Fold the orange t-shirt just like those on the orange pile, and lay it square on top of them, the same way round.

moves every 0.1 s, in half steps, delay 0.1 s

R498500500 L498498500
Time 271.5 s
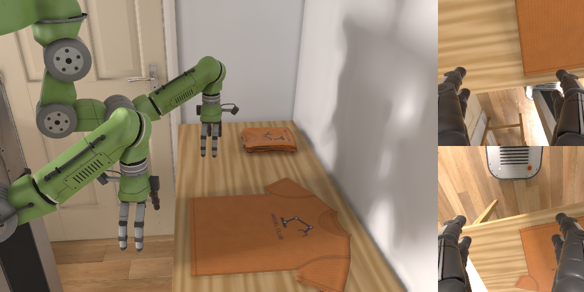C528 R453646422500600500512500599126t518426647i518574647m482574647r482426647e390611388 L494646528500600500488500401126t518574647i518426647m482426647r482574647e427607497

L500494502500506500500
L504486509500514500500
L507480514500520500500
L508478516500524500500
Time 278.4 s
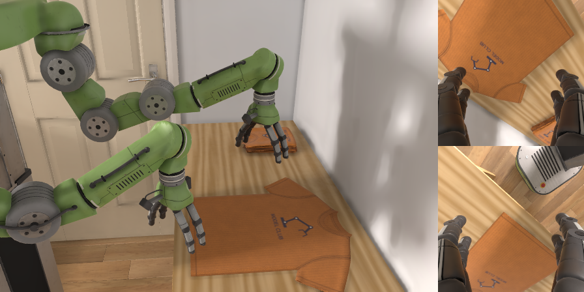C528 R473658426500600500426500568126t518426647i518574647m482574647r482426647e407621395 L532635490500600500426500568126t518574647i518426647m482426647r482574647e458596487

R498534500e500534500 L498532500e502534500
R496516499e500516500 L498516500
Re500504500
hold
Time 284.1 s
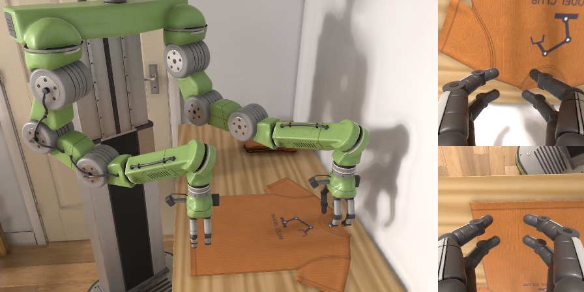C528 R487679448500600500492500600040t518468646i518524645m482524645r482476645e416635470 L583669455500600500492500600040t518532646i518476645m482476645r482524645e522615502

R498516501i500506501m500506501r500494501 L508532502
R498516501500502500500 L510530502499502498500
R498516501 L510530502
R498516501t500499500 L508530502
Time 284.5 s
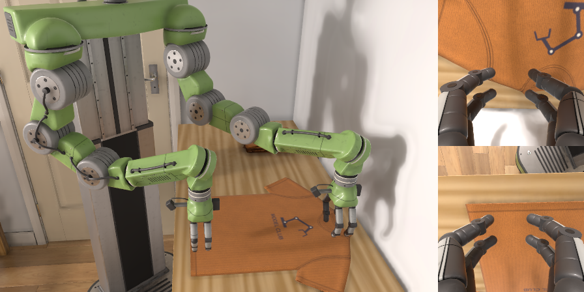C528 R488682448500600500492500600048t518468647i518531647m482531647r482469647e416637470 L585677455500600500492500600048t518532647i518468647m482468647r482532647e524618502

R498514500i500501500m500501500r500499500 L508528502
R500512500 L506526501
R500512502 L506524501
R498512501 L506522501
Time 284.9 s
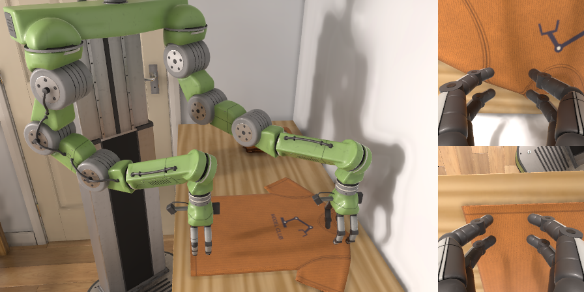C528 R488686448500600500493500600050t518467647i518533647m482533647r482467647e415638470 L587684455500600500493500600049t518533647i518468647m482468647r482532647e525620502

R498510501 L506520501
R498506501 L501512502
hold
hold
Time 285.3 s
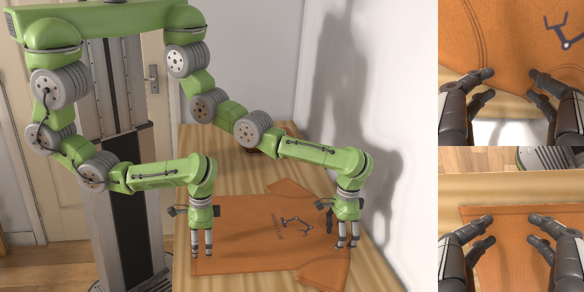C528 R488688448500600500493500600050t518467647i518533647m482533647r482467647e415639470 L589688456500600500493500600049t518533647i518468647m482468647r482532647e526620501

R498498500
R498498500
hold
R496498501 L496496499
hold
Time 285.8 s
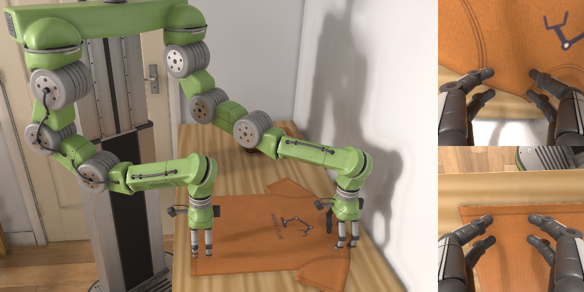C528 R488688448500600500493500600050t518467647i518533647m482533647r482467647e415639470 L589688456500600500493500600049t518533647i518468647m482468647r482532647e526620501

L496496501
hold
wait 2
R498502500 L498502500
R498508500 L496508501
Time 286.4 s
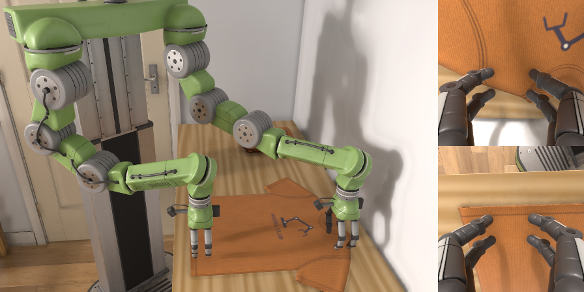C528 R488688448500600500493500600050t518467647i518533647m482533647r482467647e415639470 L589688456500600500493500600049t518533647i518468647m482468647r482532647e526620501

R498514500 L496512501
R498516501 L498514501
R498516501 L500512500
R498516500 L498508501
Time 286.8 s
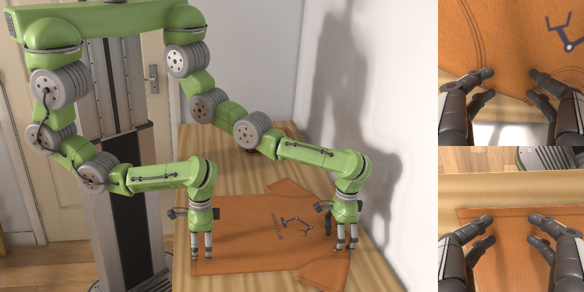C528 R488691448499600500493500600050t518467647i518533647m482533647r482467647e415641471 L589691456500600500493500600049t518533647i518468647m482468647r482532647e526621501

R498512500
R496512501 L498500500
R496510501 L498504500
R496506499 L498506500
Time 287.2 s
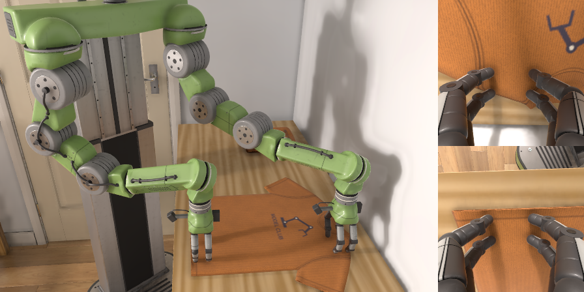C528 R488692448500600500493500600050t518467647i518533646m482533646r482467646e415641471 L588691456501600500493500600049t518533647i518468647m482468647r482532647e526621501

L498506500
hold
L498504501i500499500
hold
Rr500499500 Li500498500
hold
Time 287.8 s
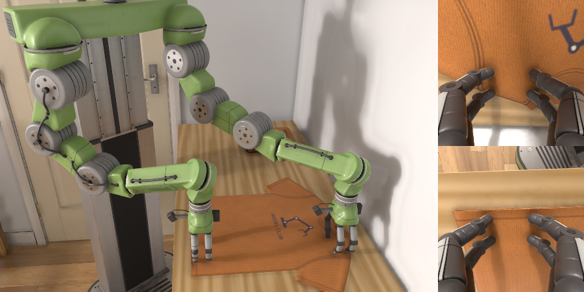C528 R488692448500600500493500600050t518467647i518533646m482533647r482467646e415641470 L589692456501600500493500600050t518533647i518467646m482467646r482533646e526622501

hold
Lm500499499r500500499
Ri500501500r500499501
hold
Rm500501500 Lr500501500
Rt500505500i500495500m500495500r500505500 Lt500495500i500504501m500504501r500496501
R496506501 Li500505500
R496506501500500500500t500505500r500505500 Lt500495500
Rt500505500i500495500m500495500r500505500 Lt500495500i500505500m500505500r500495500
Rt500505500i500495500m500495500r500505500 Lt500495500i500505500m500506500r500495500
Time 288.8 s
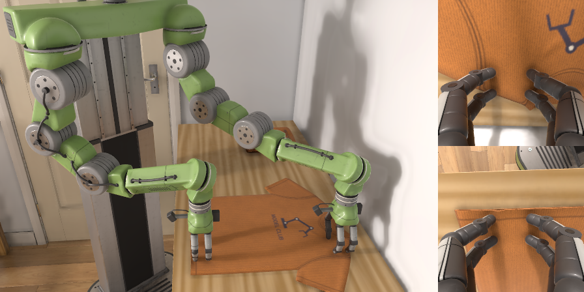C528 R488692448500600500493500600043t518471647i518530646m482530647r482471646e415641471 L589692455500600500493500600043t518529647i518471647m482470647r482530647e526621501

Rt500505500m500495500r500505500 Lt500495500i500505500r500495500
Rt500505500i500495500m500495500r500505500 Lt500495500i500505500m500506500r500495500
Rt500505500i500496500m500495500r500505500 Lt500495500i500505500m500506500r500495500
Rt500505500i500496500m500495500r500505500 Lt500495500i500505500m500506500r500495500
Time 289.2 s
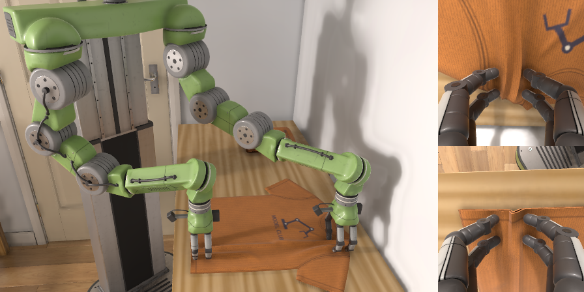C528 R488692448501600500493500600033t518477647i518525646m482525646r482476646e414641471 L589692455501600500493500600033t518524647i518475646m482476647r482525647e526621501

Rt500505500i500496500m500495500r500504500 L498506501t500495500i500505500m500506500r500495500
Rt500505500i500496500m500495500r500504500 Lt500495500i500505500m500506500r500495500
Rt500505500i500496500m500495500r500504500 L498504501t500495500i500504500m500506500r500495500
Rt500505500i500496500m500495500r500504500 Lt500495500i500504500m500506500r500495500
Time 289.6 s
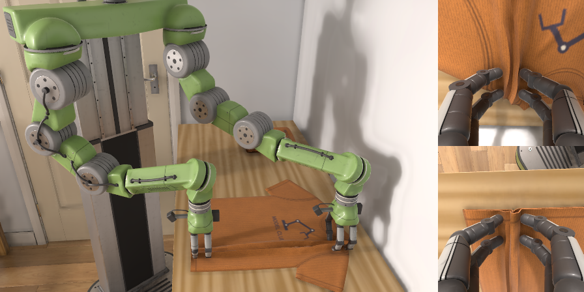C528 R488692448501600500493500600023t518483647i518521646m482520646r482481646e414641471 L589692456501600500493500600022t518519647i518481646m482482647r482519647e527621501

Rt500505500i500496500m500495500r500504500 Lt500495500i500504500m500506500r500495500
Rt500505500i500496500m500495500r500504500 Lt500495500i500504500m500506500r500495500
Rt500505500i500496500m500495500r500504500 Lt500495500i500504500m500506499r500495500
Rt500505500i500496500m500495500r500504500 Lt500495500i500505500m500506499r500495500
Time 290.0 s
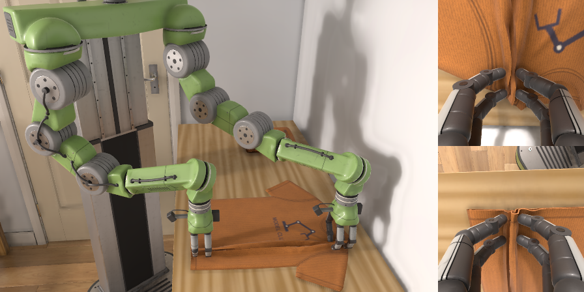C528 R488692448501600500493500600012t518489646i518517646m482515646r482486646e414641471 L589692455501600500493500600012t518513647i518485646m482488647r482514647e526621501

Rt500505500i500496500m500495500r500504500 Lt500494500i500505500m500507499r500495500
Rt500505500i500495500m500495500r500504500 Lt500494500i500505500r500494500
Rt500505500m500494500r500504500 Lt500494500i500506500m500506500r500494500
Rt500505500i500494500m500494499r500505500 L496504501t500498499i500507499m500507499r500493499
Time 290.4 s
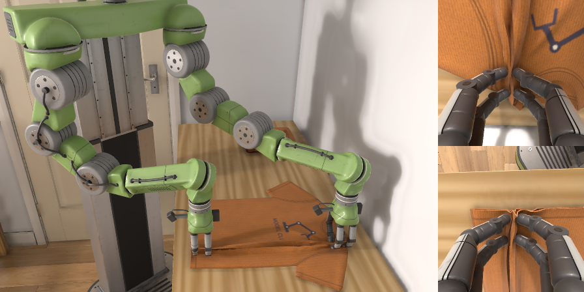C528 R488692448501600500493500600006t518493647i518515647m482512647r482488646e415641471 L589692456501600500493500600005t518508647i518488647m482492647r482511647e527621501

Rt500501499i500493499m500493499r500505500 Li500508499m500508499r500497499
Ri500498499m500497499r500506500 Lt500492497i500510496m500511495r500489496
Rr500507499 Lt500480491i500524487m500526485r500474486
R496506499t500507497i500490496m500489495r500509496 Lt500471483i500537475m500538473r500460474
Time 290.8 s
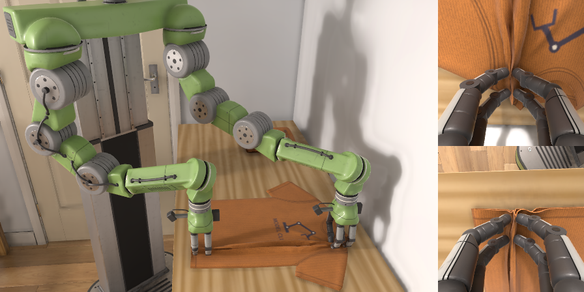C528 R488691448501600500493500600006t518493647i518515648m482511648r482490648e415641471 L589692455501600499493501600002t518508648i518490648m482493648r482511648e526622501

Rt500518492i500474488m500474487r500524487 Lt500469480i500541470m500542468r500457469
Rt500526484i500462477m500461474r500536475
Rt500529482i500459473m500458471r500539472
Rt500528481 Li500540471
R498506501r500538472 L498506501
hold
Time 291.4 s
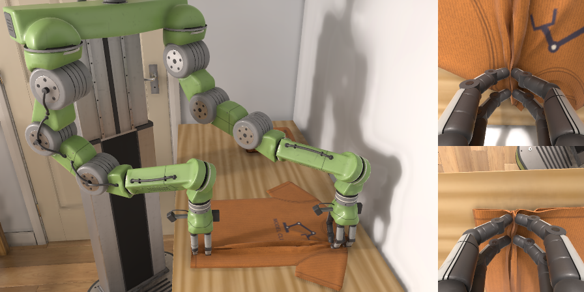C528 R488692448501600500493500600001t518496646i518513647m482509647r482492646e414641471 L589692455501600500493500600000t518506647i518490647m482493648r482509648e526622501

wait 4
R498508501
hold
R496506501
hold
hold
hold
